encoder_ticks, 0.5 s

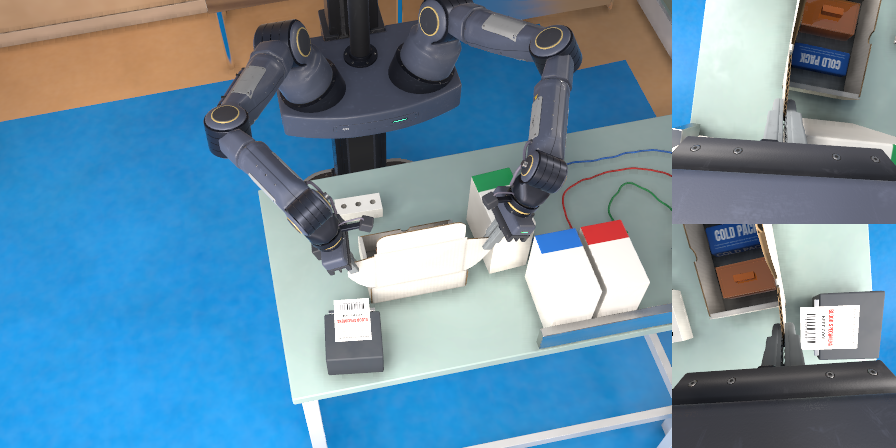R joints 22 71 74 51 113 -89 -58, 644 -143 169, 2 33 -94, 100 -9 -1, 2. L joints 22 62 53 55 139 -76 -66, 641 149 162, 5 -43 -90, -99 -11 0, 2. Torso joints 578. Base. Camera 1555 -245 1659, -57 5 -82, 17 98 -6
2294,2856,2893,2633,3333,1032,1391,2,2297,2754,2648,2676,3627,1187,1301,2,578,0,0,2048

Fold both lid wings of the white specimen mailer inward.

2365,2801,2879,2813,3316,1146,1697,0,2338,2658,2611,2882,3615,1384,1593,0,578,0,0,2048
